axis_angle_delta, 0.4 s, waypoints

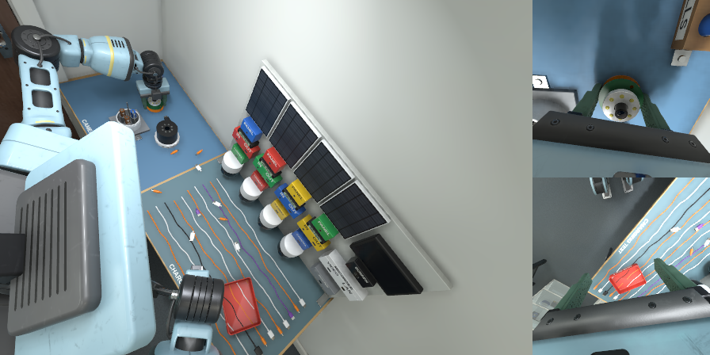R 430 -47 249, 0 0 -100, 0 100 0, 110. L 215 710 12, 0 1 -100, 89 45 0, 67. Base. Camera 385 -59 940, 29 45 -84, 95 -2 32

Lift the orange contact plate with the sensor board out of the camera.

right position: 0.0 0.0 0.0
left gripper: 8.4
base: 0.0 0.0 0.0
